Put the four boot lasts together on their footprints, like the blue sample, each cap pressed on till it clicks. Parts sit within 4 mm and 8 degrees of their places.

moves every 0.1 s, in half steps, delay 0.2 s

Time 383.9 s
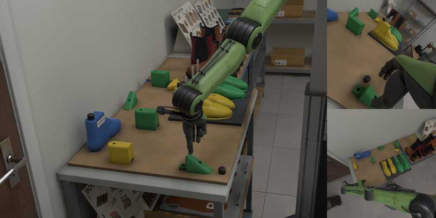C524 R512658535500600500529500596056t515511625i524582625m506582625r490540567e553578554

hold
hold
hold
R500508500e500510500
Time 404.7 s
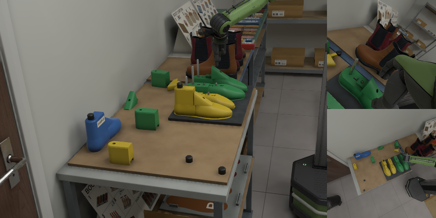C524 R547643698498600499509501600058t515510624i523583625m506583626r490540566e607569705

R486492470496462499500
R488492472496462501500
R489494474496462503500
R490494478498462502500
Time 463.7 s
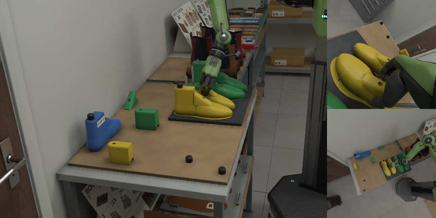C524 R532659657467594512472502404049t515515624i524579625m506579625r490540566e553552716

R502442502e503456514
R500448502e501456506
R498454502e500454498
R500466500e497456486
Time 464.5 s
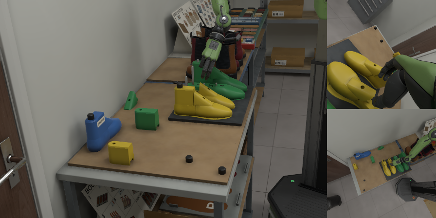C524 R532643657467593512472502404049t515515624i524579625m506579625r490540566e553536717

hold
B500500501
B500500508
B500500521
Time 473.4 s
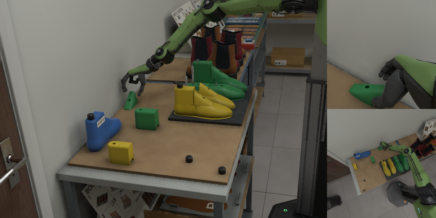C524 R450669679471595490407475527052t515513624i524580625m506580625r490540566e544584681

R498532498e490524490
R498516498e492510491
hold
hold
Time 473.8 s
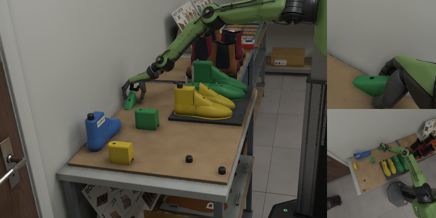C524 R450676679472595490407476527052t515513624i524580625m506580625r490540566e542590679

hold
hold
Rt500504500i500497500m500497500
Rt500505500i500495500m500495500
R502500500t500505500i500495500m500495500
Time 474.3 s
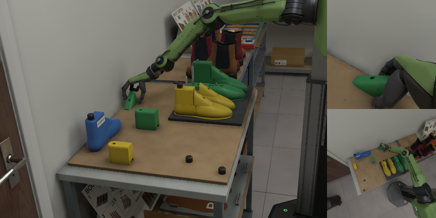C524 R450676679472595490407475527052t515514624i524580625m506580625r490540566e542589679

Rt500504500i500495500m500495500
Rt500504500i500495500m500495500
Rt500504500i500495500m500495500
Ri500498500m500499500
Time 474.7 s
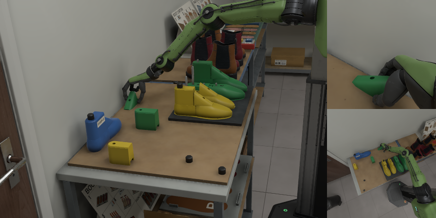C524 R450676679472595490407475527040t515519624i524574625m506574625r490540566e542589679

Rt501515497i499494499m500494498r500501498
Rt502527492i499488497m499489496r500500497
Rt503531490i498485496m499486495r500500497
Rt503531490i498483496m499484495r500500497
Rm500483494r500500497
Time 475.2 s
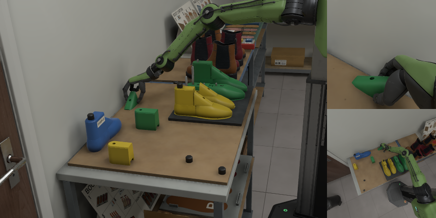C524 R450676679472596490407476527035t515522624i524572625m506572625r490540564e542589679

Rr500500497
Rr500500497
hold
Rm499484495r500501498
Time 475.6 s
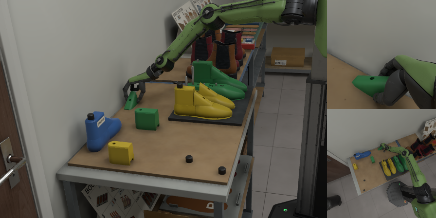C524 R450676679472596490407476527034t515522624i523572625m507572625r490540559e542589679

R500494500e500496502
R500482500e500484502
R500468500r500501498e500470502
R502454500e497456496
R502444500e492442491
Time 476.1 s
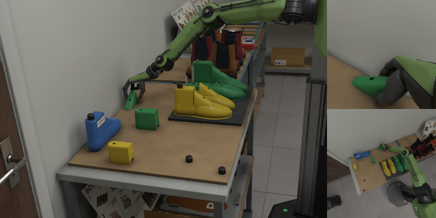C524 R450674679472596490407476527034t515522624i523571625m506571625r490541557e542586679

R504442497e492442491
R504446499e495448495
R504448499e497450496
R504450501e500454500
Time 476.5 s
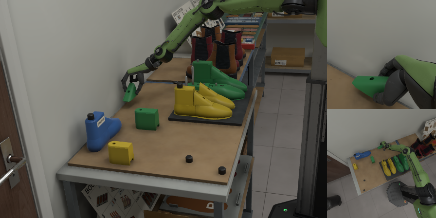C524 R450663679473596491407476527034t515522624i523571625m506571625r490542556e541574678

R506448501e500454500
R504448501e500454500
R504450499e500454500
R506450499e500454500
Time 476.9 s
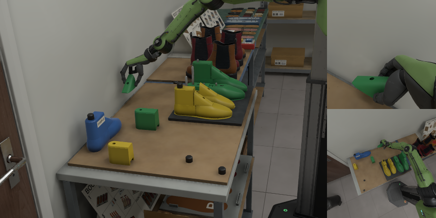C524 R450653679473596491407476528034t515522624i523571625m506571625r490542556e541564678

R506450499e500454500
R504454499e503458504
R504464501e508472511
R504478501e508486509
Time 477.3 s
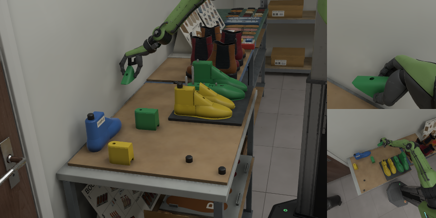C524 R450643679473596491407476527034t515522624i523571625m506571625r490542556e542555678

Re503496504
hold
R498500498
hold
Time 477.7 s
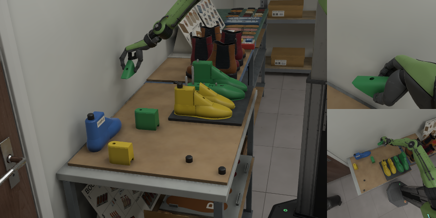C524 R450639679472595490407475527034t515522624i523571625m506571625r490542556e543553679

hold
B498500500
Rt502531490r500501500 B491500501
B481500502
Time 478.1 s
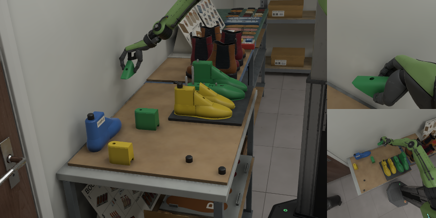C524 R450639679472595490407475527034t515522624i523571625m506571625r490542556e543553680

B470500503
B459500504
B450500505
B443500505
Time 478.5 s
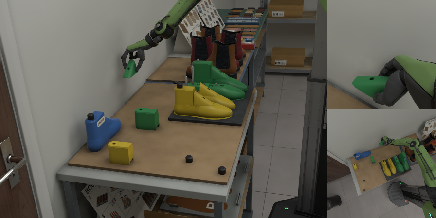C524 R454640686472596490407476527034t515522624i523571625m506571625r490543556e548553689

B438500506
B434499506
B431499507
B430499505
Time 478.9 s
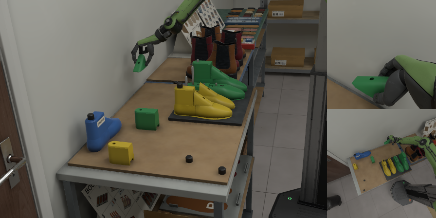C524 R465639705472595490406475525034t515522624i523571625m506571625r490543556e558553710

B431500504
B434500504
B439500505
B446500506
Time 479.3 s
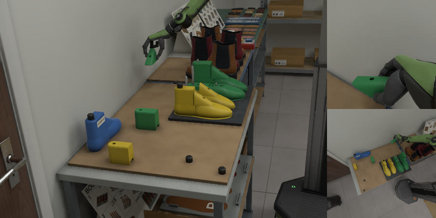C524 R477639728472595489406475524034t515522624i523571625m506571625r490543556e571553734

B454500505
B463500504
B473500502
B484500501
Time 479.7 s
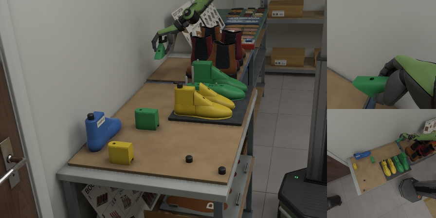C524 R486639745472595489406475522034t515522624i523571625m506571625r490543556e579553751

hold
hold
hold
hold
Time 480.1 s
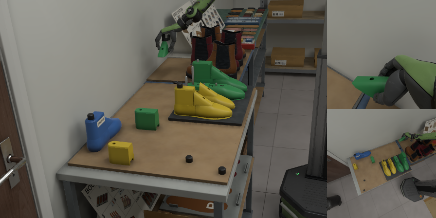C524 R488639750472595488406475522034t515522624i523571625m506571625r490543556e580553754

hold
R498496478498490500500
R496494446498478498500
R496492415495470497500
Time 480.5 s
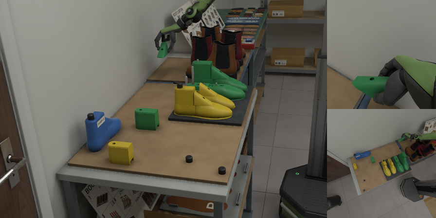C524 R488639749473595488405475522034t515522624i523571625m506571625r490543556e580553754

R503490400495466497500
R510486394497464496500
R516482395497462496500
R522482394498462498500
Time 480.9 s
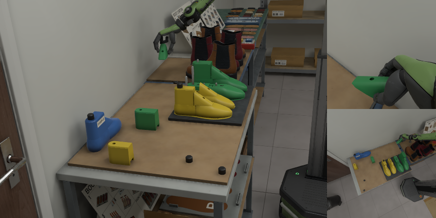C524 R488638731478596481402478501034t515522624i523571625m506571625r490543556e579553752

R529482397498462498500
R533482398498462498500
R538482403500462498500
R544484410500462498500
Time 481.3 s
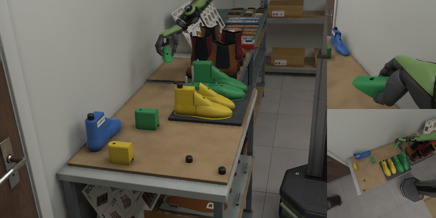C524 R493634709486596475405480475034t515522624i523571625m506571625r490543556e577551749

R547484417500462498500
R550486423500462498500
R554488430500462498500
R557492436500462500500
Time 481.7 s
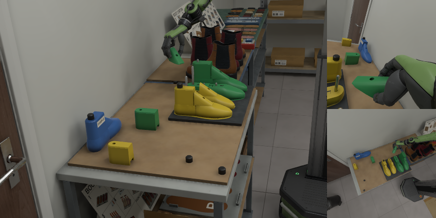C524 R504631688496596472418481447034t515522624i523571625m506571625r490543556e575547746

R560494443500462500500
R563500455498462500500
R565504465498462500500
R565514479498462500500
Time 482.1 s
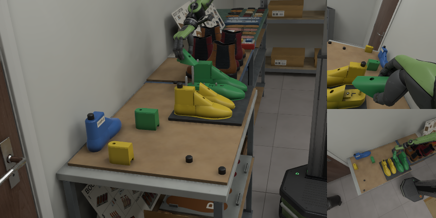C524 R515630677502596472433481428034t515522624i523571625m506571625r490543556e575546745

R566522495498462502500
R567540520498464502500
R564548536496466503500
R550546539496476503500
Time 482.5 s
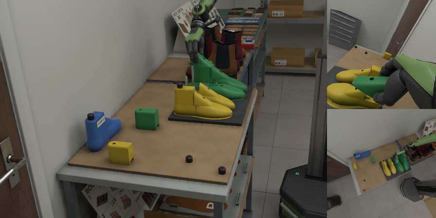C524 R529634674509596473455479413034t515522624i523571625m506571625r490543556e576549748

R530532531496486503500
R515516515498492500500
hold
hold
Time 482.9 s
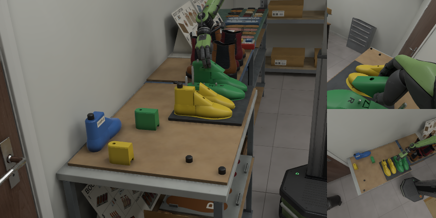C524 R538642681511595472470476408034t515522624i523571625m506571625r490543556e579555752

hold
hold
hold
R500504500
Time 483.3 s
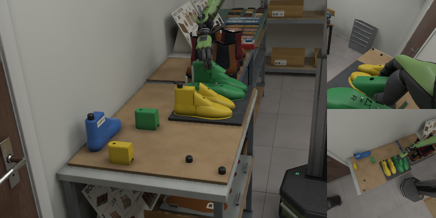C524 R538642681511595472471476407034t515522624i523571625m506571625r490543556e579555752

R500516500e500516500
R500534500e500534500
R500548500e502546502
R498556500e503552504
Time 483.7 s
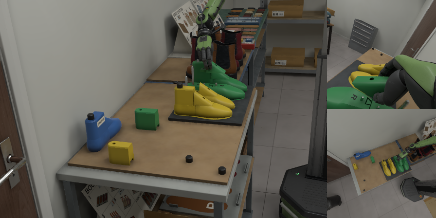C524 R538645681511595472470476407034t515522624i523571625m506571625r490543556e579559752

R498552498e502550502
R499544496e500544498
R499530496e497532496
hold
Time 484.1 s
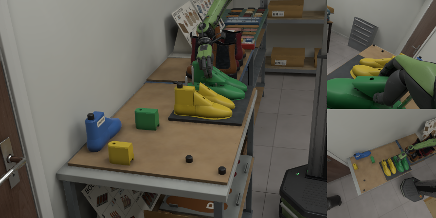C524 R538657682511595472470476408034t515522624i523571625m506571625r490543556e580569752

hold
hold
hold
hold
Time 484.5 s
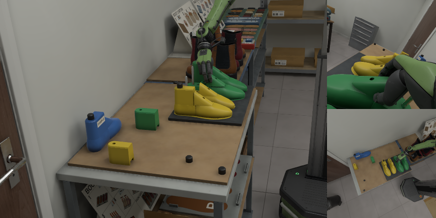C524 R538658681511595472470476407034t515522624i523571625m506571625r490543556e579571752

R503500504500496502500
R503502507501492504500
R503500507
R503500506
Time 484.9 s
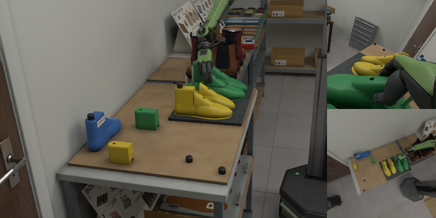C524 R538658682511595472472476407034t515522624i523571625m506571625r490543556e579571752

hold
R501500504
hold
hold
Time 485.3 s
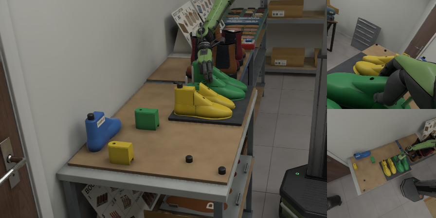C524 R538658682511596473474476406034t515522624i523572625m506571625r490543556e579571752

R502502502500502500500
R502506500500504502500
hold
hold
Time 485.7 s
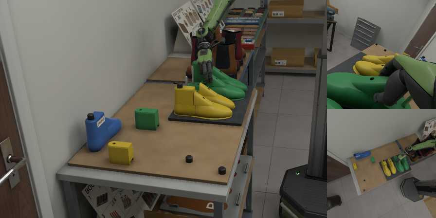C524 R538659682510596473473476407034t515522624i523571625m506571625r490543556e580572752

R502500500
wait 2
R502500498
R499500494498502502500
Rt504531490
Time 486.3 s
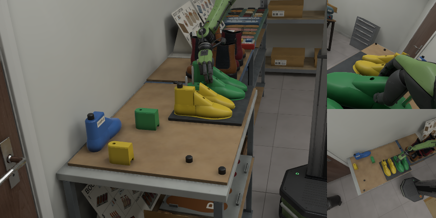C524 R539659682510596473473476407034t514522624i523571625m506571625r490543556e580572752

hold
hold
Rt502516496i499492498m500492497
Rt499500500i500499500m500499500
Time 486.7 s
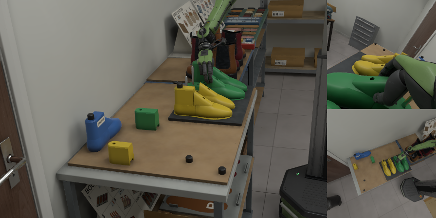C524 R538659682509596472472475407034t515522624i523571625m506571625r490543556e580572753

Rt500499500i500502500m500502500
Rt500498500i500503500m500503500
Rt500498500i500504500m500504500
Rt500493500i500507500m500507500r500499502
Rt500491500i500507500m500507500r500498506
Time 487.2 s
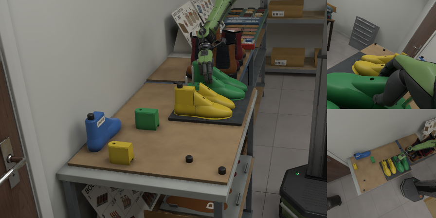C524 R538659681508596472472475407040t515519625i523574626m506574625r490543556e580572753

Rt500494500r500497507
Rt500498500r500498506
R500500502r500500504
Rr500500503
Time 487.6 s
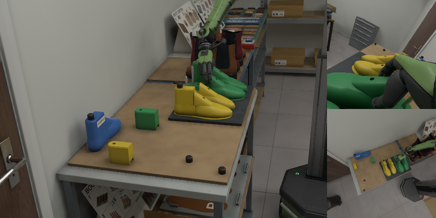C524 R538659681508596472472475407055t515511625i523581626m506581626r490540562e580572753

Rt500501500
hold
hold
R502496500
R502482498e500480500
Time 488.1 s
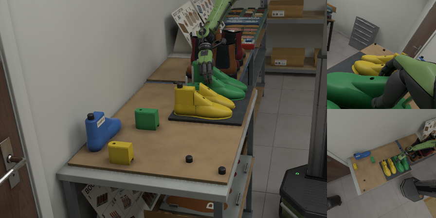C524 R538659682508596472472475407055t515512625i523581626m506582626r490540566e580572753

R502466498e500464498
R502450500e497452496
R502442502e495446495
R502444502e497448496
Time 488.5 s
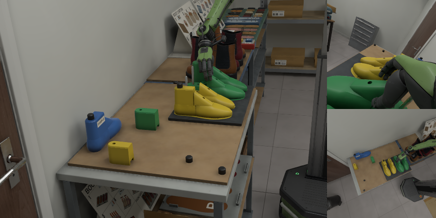C524 R538653681509596472472475407055t515512625i523581626m506582626r490540566e580566752

R502448502e498450498
R502452502e500454500
R502460502e503458504
R504476501500502502500e503474504
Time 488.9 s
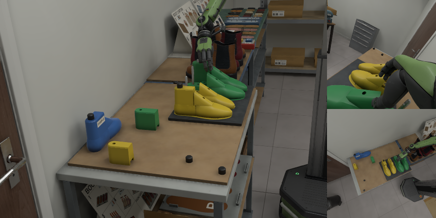C524 R538642681509596472473476407055t515512625i523581626m506582626r490540566e579555752

hold
hold
hold
hold
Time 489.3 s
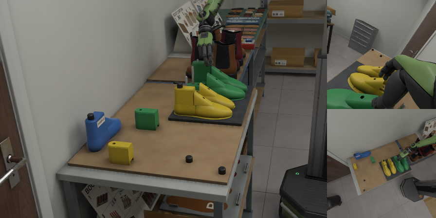C524 R539640682508596472472476407055t515512625i523581626m506582626r490540566e580552753

R500498500
B503500501
B510500501
B519500500
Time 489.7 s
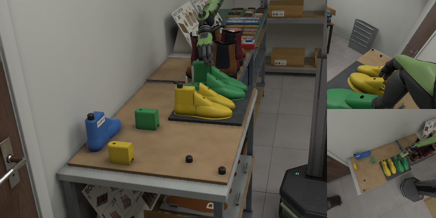C524 R538639681508596472472475407055t515512625i523581626m506582626r490540566e580552752

R497502494 B529500500
B538500500
B547500500
B554500500
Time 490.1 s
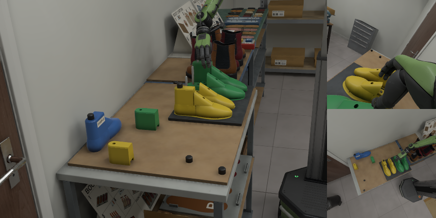C524 R534639671508596472472475407055t515512625i523581626m506582626r490540566e575552742

B561500500
B565500501
B568500501
B570500501
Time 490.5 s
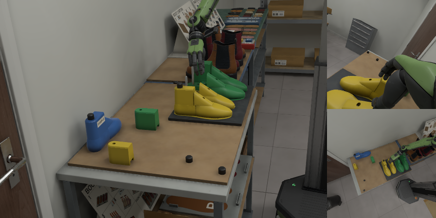C524 R524639648508596472472475407055t515512625i523581626m506582626r490540566e565552719

B572500500
B571500500
B569500500
B566500501
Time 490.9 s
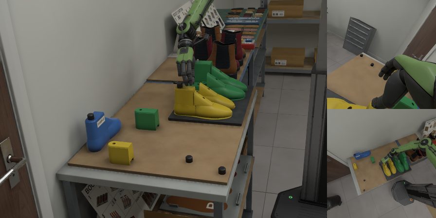C524 R511640621508596472473475407055t515512625i523581626m506582626r490540566e552552692

B561500501
B555500501
B548500500
B539500500
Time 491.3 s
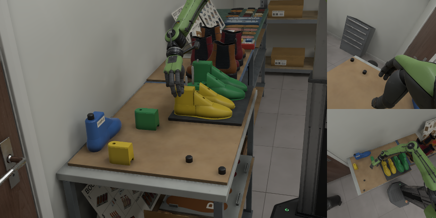C524 R500640596509596472473476407055t515512625i523581626m506582626r490540566e542552668

B531500500
B521500500
B512500500
B503500496
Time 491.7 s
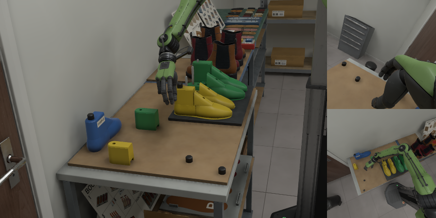C524 R495640584509596473473476407055t515512625i523582626m506582626r490540566e536552655

B500500487
B499500479
B500500482
hold
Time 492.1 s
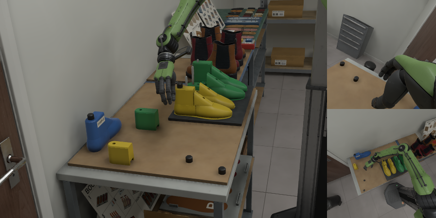C524 R494639589508596472470475408055t515512625i523582626m506582626r490540566e537552658

hold
hold
hold
hold
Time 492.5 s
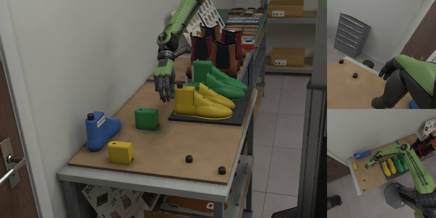C524 R493640591507596472469476408055t515512625i523582626m506582626r490540566e537552660

hold
hold
hold
R483506520509502506500t500498500i500502500m500502500
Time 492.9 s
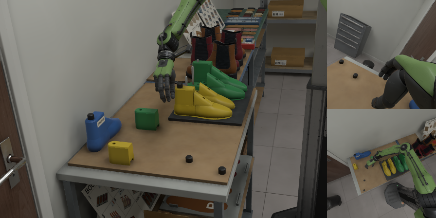C524 R493640591507596472469475408055t515512625i523582626m506582626r490540566e537552660

R466512545516502511500
R448512565523502516500
R439510573528502519500
R433504574531502523500
